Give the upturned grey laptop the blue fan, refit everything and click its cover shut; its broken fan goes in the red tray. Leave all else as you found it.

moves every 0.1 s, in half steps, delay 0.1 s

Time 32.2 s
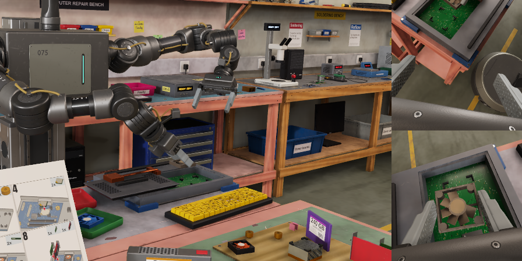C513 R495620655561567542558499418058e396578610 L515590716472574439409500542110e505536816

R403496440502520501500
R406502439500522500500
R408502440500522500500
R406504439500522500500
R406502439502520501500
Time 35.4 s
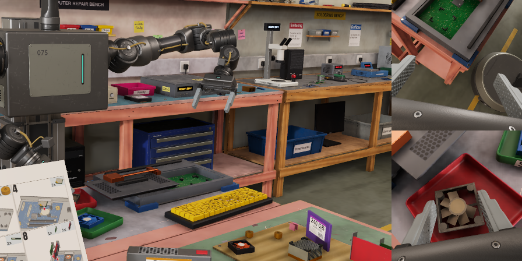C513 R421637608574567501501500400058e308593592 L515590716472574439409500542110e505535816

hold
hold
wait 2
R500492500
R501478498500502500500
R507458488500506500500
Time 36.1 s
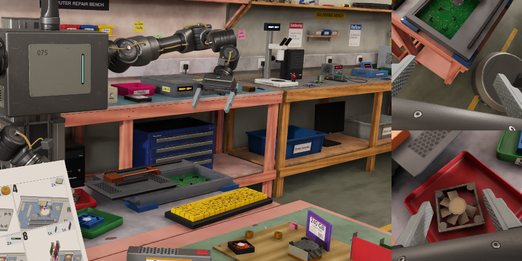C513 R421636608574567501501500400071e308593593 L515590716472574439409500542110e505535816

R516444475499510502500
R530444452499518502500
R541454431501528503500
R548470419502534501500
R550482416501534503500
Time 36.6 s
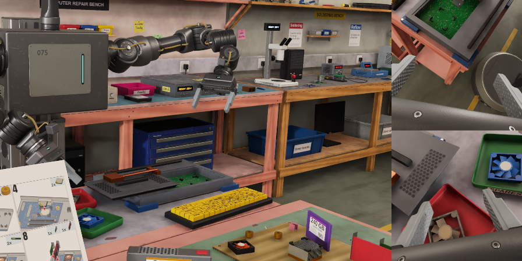C513 R427624597573568489485500401071e316586588 L515590716472574439409500542110e505535816

R546492418499534502500
R544496421499532502500
R537502433499528502500
R528504447500522500500
R518508464500516500500
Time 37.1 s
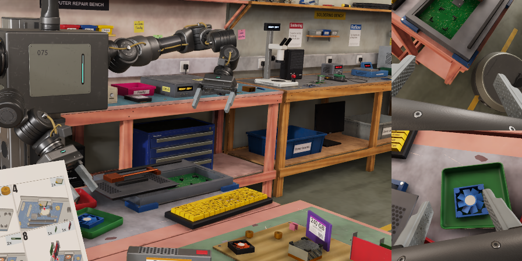C513 R439623577566569470459500409071e331584586 L515590716472574439409500542110e505535816

R510510480
R504508493499504502500
R501504498
hold
hold
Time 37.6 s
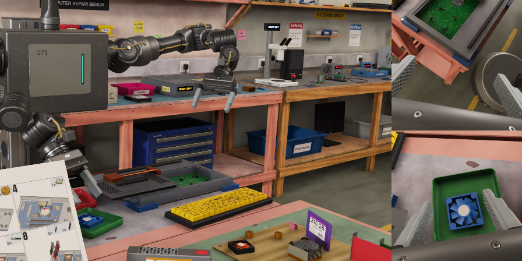C513 R441625573564569467454500411071e335585586 L515590716472574439409500542110e505535816

R500508500
R501518498
R502536497
R503546495
R500548496
R501536498
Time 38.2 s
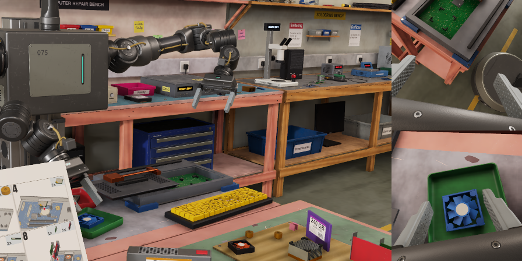C513 R441631573564570467454500411071e334589587 L515590716472574439409500542110e505535816

R500526500
R500516500
hold
hold
hold
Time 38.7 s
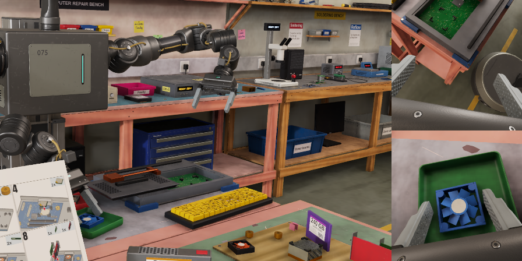C513 R441637572564569467454500411071e333592589 L515590716472574439409500542110e505535816

R500500500501498498480
hold
R500500500500500500500
hold
hold
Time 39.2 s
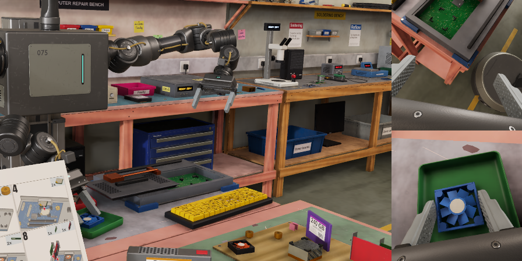C513 R441637572564569467454500411058e333592589 L515590716472574439409500542110e505535816

hold
hold
R499498502500500500504
hold
R498500499
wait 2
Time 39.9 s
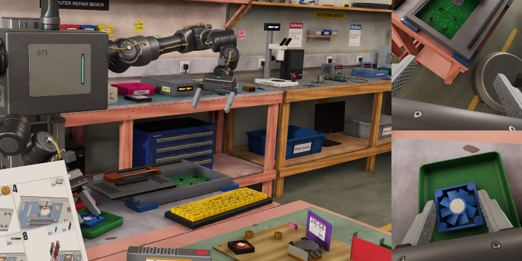C513 R441637572564569467454500411058e333592589 L515590716472574439409500542110e505535816

hold
R502486501
R502468504
R513444517500494500500
R526430535500486500500
R544432558500478500500
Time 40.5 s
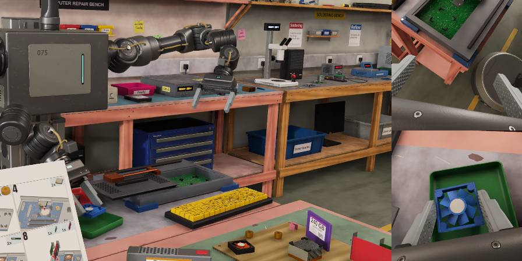C513 R443629575565569469457500410058e334589588 L515590716472574439409500542110e505535816

R559446579500470500500
R570468593500466500500
R571484594500464500500
R570496595500464500500
R571498598500462500500
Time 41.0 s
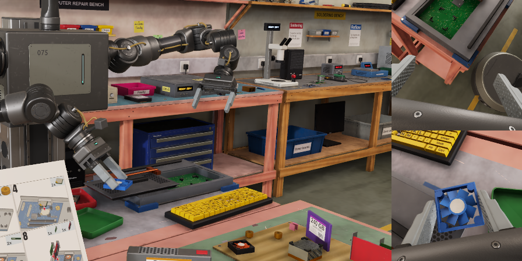C513 R459620596571569488483500401058e349584587 L515590716472574439409500542110e505535816

R571502598500462500500
R571504598500462500500
R570504600501464498500
R567502596501464498500
R566502598500464500500
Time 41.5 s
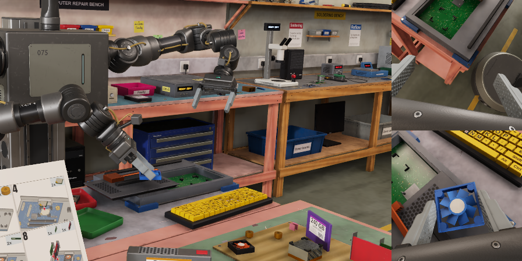C513 R477621622571569512516500401058e368584594 L515590716472574439409500542110e505535816

R566502598500464500500
R566502598500464500500
R567502596500462500500
R567502596500462500500
R564508594500466500500
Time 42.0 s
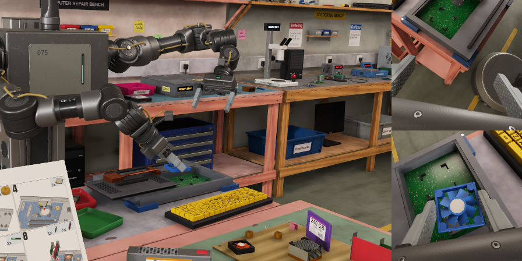C513 R495621647563569535548500412058e390580605 L515590716472574439409500542110e505535816

R553516578500472500500
R542524561501478498500
R523526535501486498500
R509524515500494500500
R501514503
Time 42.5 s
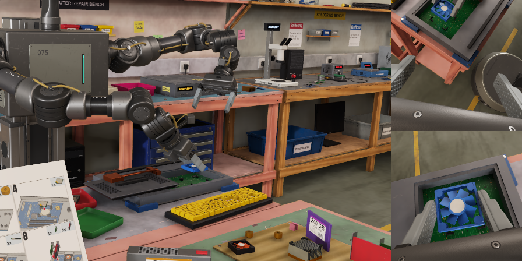C513 R506626663555569547565500424058e406576622 L515591716472574439409500542110e505535816

hold
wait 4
R499500497
hold
hold
hold
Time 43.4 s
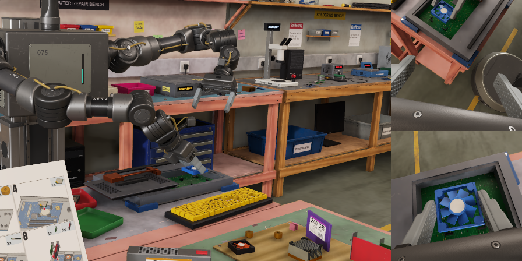C513 R506628663555569547565500424058e407576623 L515590716472574439409500542110e505535816

R498512499
R499524497
R499530497
R501530498
R500526500
R499520502
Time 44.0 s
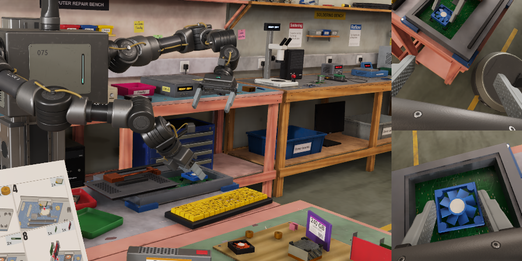C513 R506633662555569547565500424058e407579624 L515590716472574439409500542110e505535816

hold
R499504497500500500500
hold
hold
R499502497500500500519
hold
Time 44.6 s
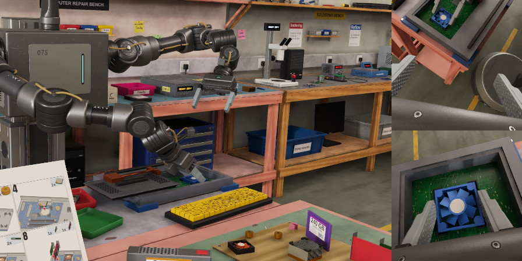C513 R506636663555569548566500424058e407580624 L515590716472574439409500542110e505535816

hold
R500502500
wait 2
R498492499
R497478498499500502500
R485456490
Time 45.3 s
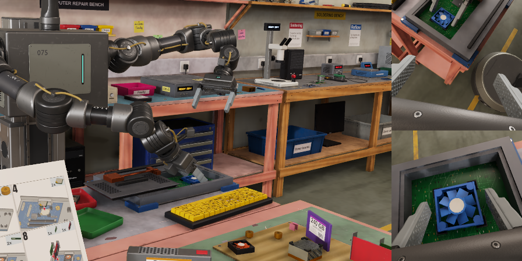C513 R506636662555569548566500425077e406580624 L515590716472574439409500542110e505535816

R465444481499500502480
R441448466498500503500
R424458455495500504500
R415472452497500505500
R411480450497500505500
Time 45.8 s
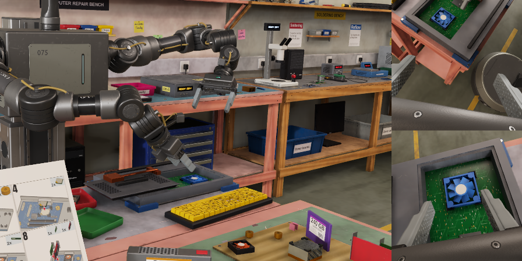C513 R495624656554571546565500424058e398576612 L515590716472574439409500542110e505535816

R410484448496500507500
R410484448496500507500
R408484447496498507500e429496451
R410486448497498505500
R411486450497500505500
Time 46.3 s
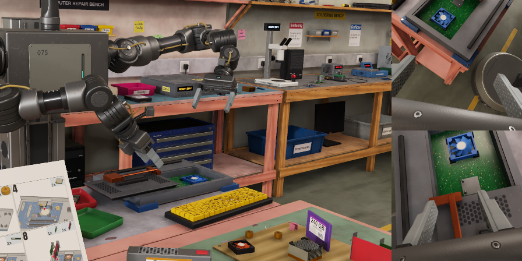C513 R472619643550575543565500424057e379575596 L515590716472574439409500542110e505535816

R415486452497500505500
R427488459497500505500
R443492467497498505500
R462494478
R476496485e477482488
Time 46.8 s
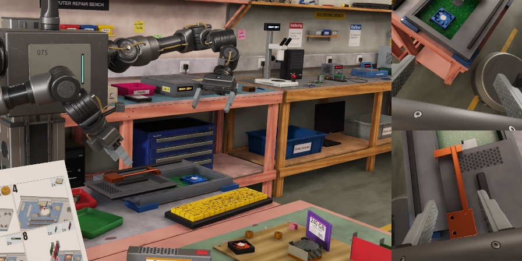C513 R452616631548578540565499424057e362573588 L515590716472574439409500542110e505535816

R487498494e488486493
hold
hold
hold
hold
R500514500
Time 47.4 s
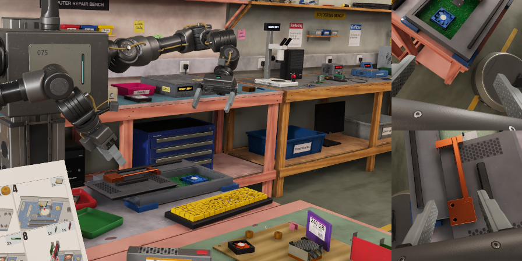C513 R449615630547579540565500424057e359571586 L515590716472574439409500542110e505535816

R500528500
R498544499
R500548500
R500542500
R499526502
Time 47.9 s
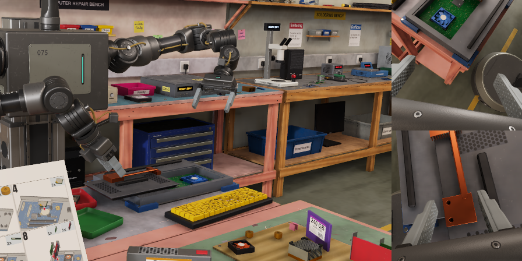C513 R449624630547579540565500424057e358575587 L515590716472574439409500542110e505535816

hold
hold
hold
R501500498500500500460
R501500498500500500460
R500500500500500500460
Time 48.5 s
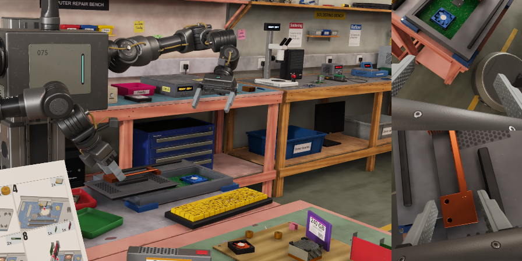C513 R449627630547579540565500424055e358578587 L515590716472574439409500542110e505535816

R499500502500500500460
R499500502500500500490
R498500499500500500490
R498500499500500500490
hold
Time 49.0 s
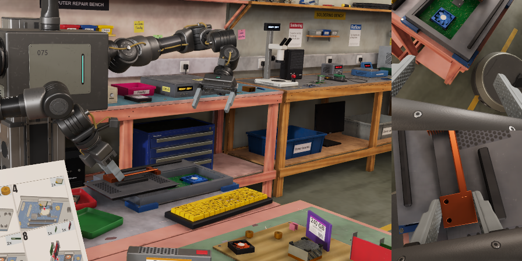C513 R449627630547579540565500424044e358578587 L515590716472574439409500542110e505535816

R500500500
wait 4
R500488500
R505478503
R523466512500500500500
R546466521
R570476532
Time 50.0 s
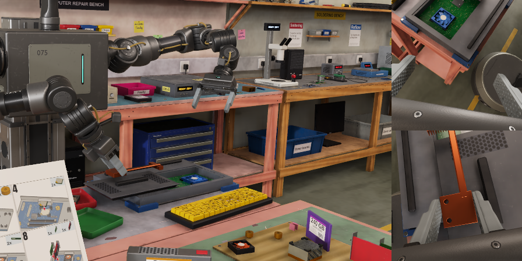C513 R452622631547579540565500424043e360575588 L515590716472574439409500542110e505536816

R586490539
R593500544
R593504544498500499500
R591508543497500501500
R586510539
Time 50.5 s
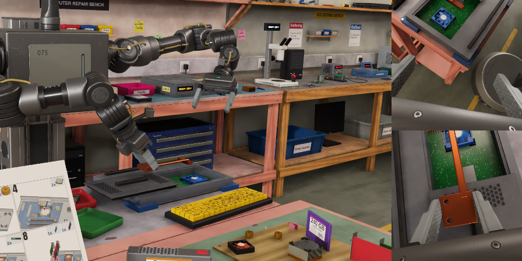C513 R475621641546579540566500425043e382571597 L515590716472574439409500542110e505535816

R570520532
R552526523
R529526511
R511520505
R501512498
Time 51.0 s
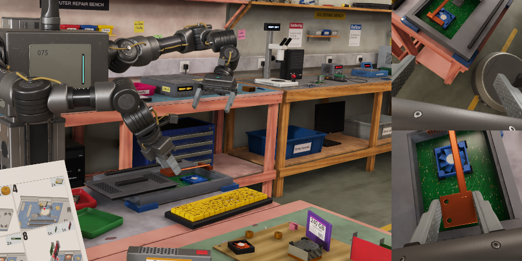C513 R489626648545580539566500424043e397570609 L515590716472574439409500542110e505535816

hold
R500500500
hold
hold
hold
R498510499
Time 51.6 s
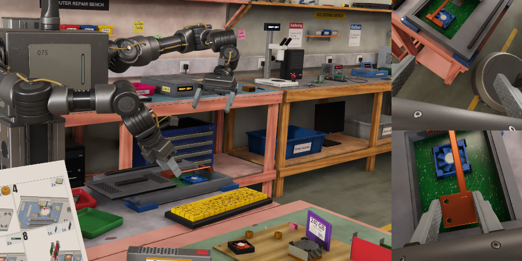C513 R489627648546580539566500424043e397571609 L515590716472574439409500542110e505535816

R501524498
R501530498
R500528500
R500524500
R500520500
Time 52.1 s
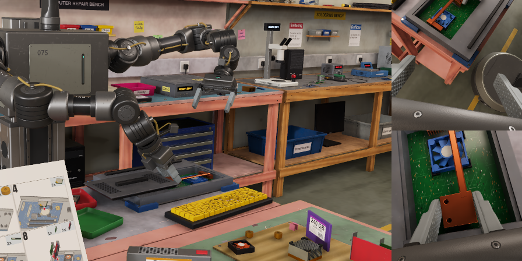C513 R489633648546580539566500424043e397574610 L515590716472574439409500542110e505535816

R500510500
hold
hold
R498504499500498500518
hold
hold
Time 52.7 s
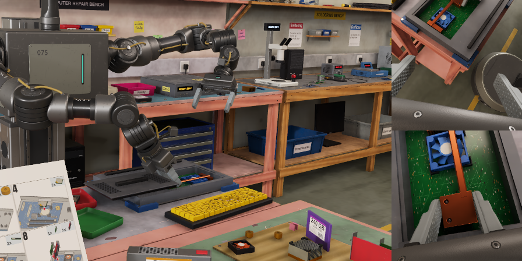C513 R489635648546579540566500425044e397575610 L515590716472574439409500542110e505535816

hold
hold
hold
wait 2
R498486499
R498470496
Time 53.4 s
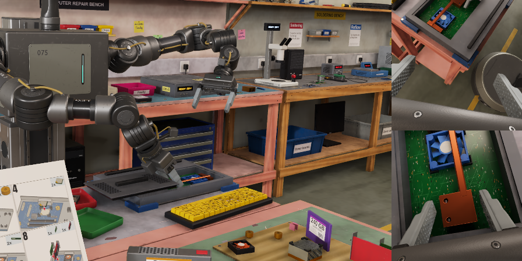C513 R489635648546580540566500425062e397576610 L515590716472574439409500542110e505535816

R487448487501500498500
R471434475504500498477
R448434456506502494500
R433446442507502493500
R422462433508500491500
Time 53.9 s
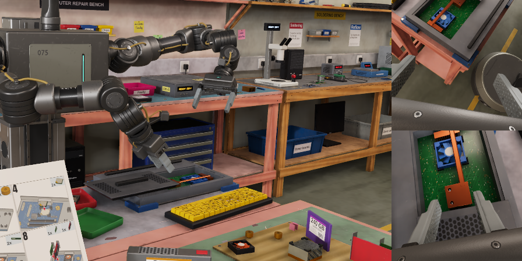C513 R481621641548577541565500424039e390570603 L516591716472574439409500542110e505535816

R422472433508500491500
R430484442509500494500
R444488453506500494500
R463492468505500496500e454512483
R476496478
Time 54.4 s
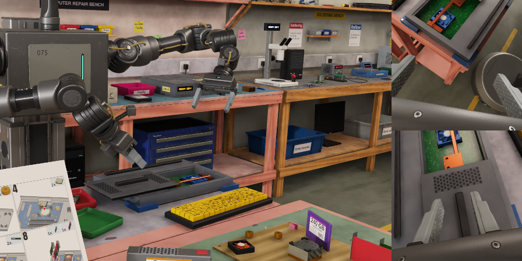C513 R464615626554571545565499424039e368572589 L515590716472574439409500542110e505535816

R489498491
R497498498
hold
hold
R500514500
R500530500
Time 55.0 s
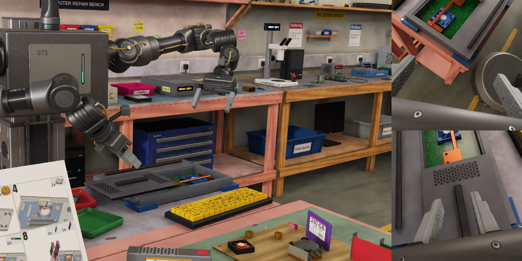C513 R462615624554571546565500424039e364573588 L515590716472574439409500542110e505535816

R499544502501500498500
R499548502
R500540500
R500524500
R500512500
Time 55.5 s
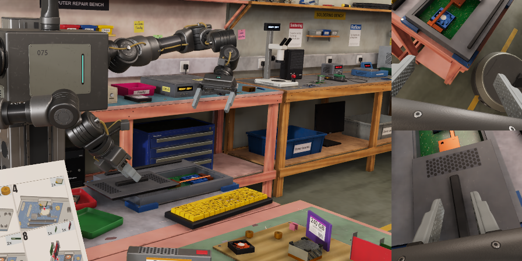C513 R462625624554570546565500424039e363579590 L515590716472574439409500542110e505535816

hold
hold
R500500500500500500461
hold
hold
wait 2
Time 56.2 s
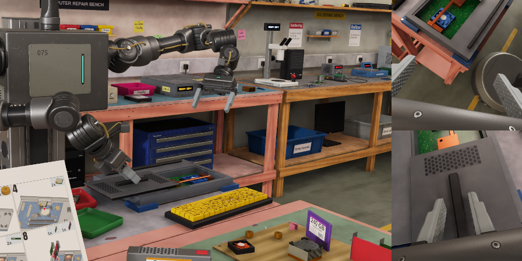C513 R462626624554570546565500424025e363580590 L515590716472574439409500542110e505535816

hold
hold
hold
R501492503
R507484507
R526482523
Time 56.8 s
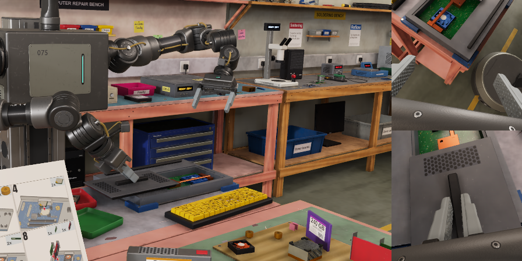C513 R462626625554570546565500424014e363580590 L515590716472574439409500542110e505535816

R544486539
R561490554
R570494562
R575496565
R576494566
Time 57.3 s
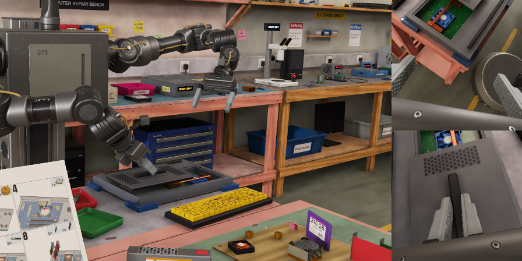C513 R476623637554570547565500424014e376578595 L515590716472574439409500542110e505535816

R573494564
R568496561498498499500
R561498554
R547500541500500500500
R529504525
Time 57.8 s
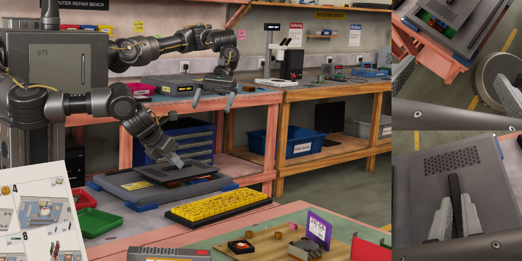C513 R494622652554570547566500425014e395575608 L515590716472574439409500542110e505535816

R515506514
R506506506
hold
hold
hold
R499508497
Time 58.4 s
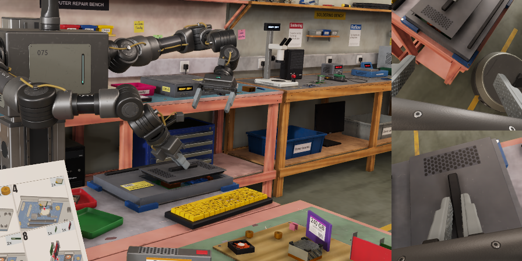C513 R497624655554570547566500424014e399575612 L515590716472574439409500542110e505535816

R499518497
R499526497
R500526500
R500532500
R500536500
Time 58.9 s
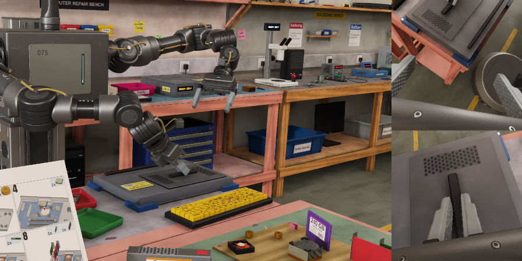C513 R497629655554570547566500425014e399577613 L515590716472574439409500542110e505535816

R498540499
R498548499
R498550499
hold
hold
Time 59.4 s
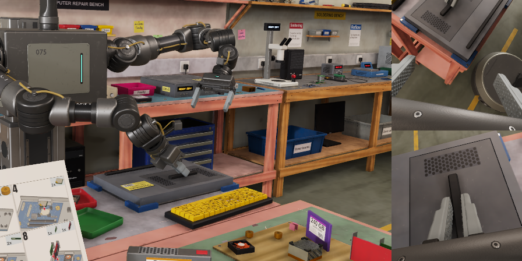C513 R497629655556568548566499425014e398579613 L514590717472574439409501542110e505535816

hold
R498544499
R498536499
R498522499
R498508499
R498500499
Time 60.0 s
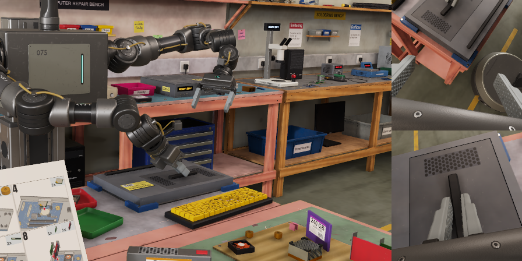C513 R497629655556568548566499425014e398579613 L515590716472574439409500542110e505536816

R498496499
hold
R498494499
hold
hold
R498494499499500502525
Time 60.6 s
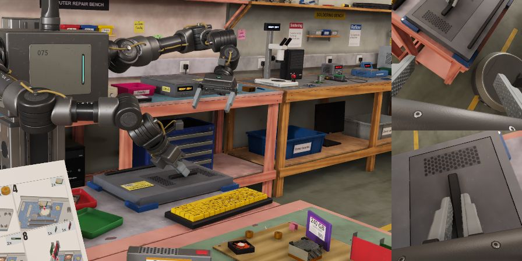C513 R497629655554569547566500425014e398578613 L516590716472574439409500542110e505536816

hold
hold
R498496499
hold
R498504499499500502500
R498496499
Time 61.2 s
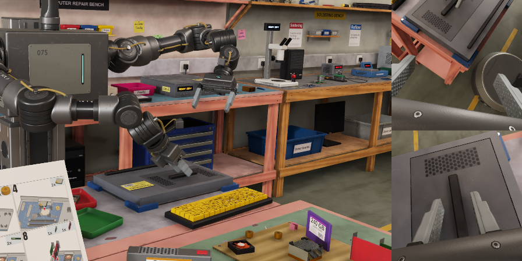C513 R497629655554570547566500425039e399577613 L515590716472574439409500542110e505535816

R500486500
R497470498
R490452494e494482487
R478440482500500500540
R467438470500500500540
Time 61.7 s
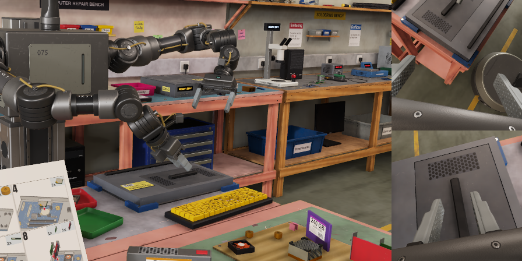C513 R496623654554570547566500424039e398574612 L515590716472574439409500542110e505535816

R460442466500500500540
R462454470500500500540
R472468478500498500540
R482480484500498500532
R491488492
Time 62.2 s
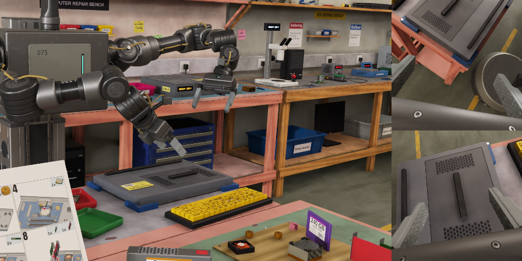C513 R488610647554570546565500424093e391569603 L515590716472574439409500542110e505535816

hold
hold
hold
hold
hold
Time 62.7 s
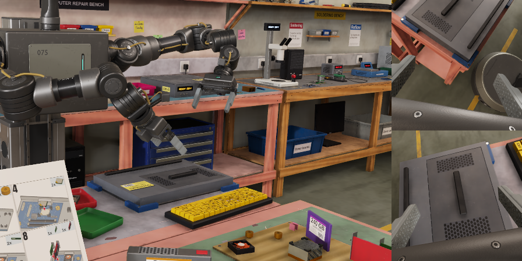C513 R487608646554570547566500425110e390568602 L515590716472574439409500542110e505535816

hold
hold
hold
hold
hold
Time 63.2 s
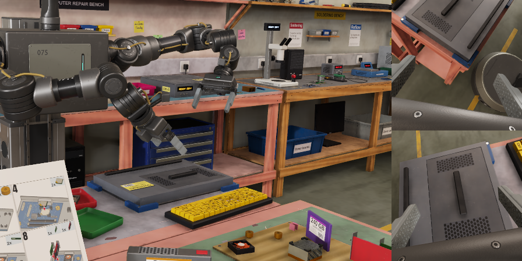C513 R487608646554570547566500425110e390568602 L515590716472574439409500542110e505535816

done
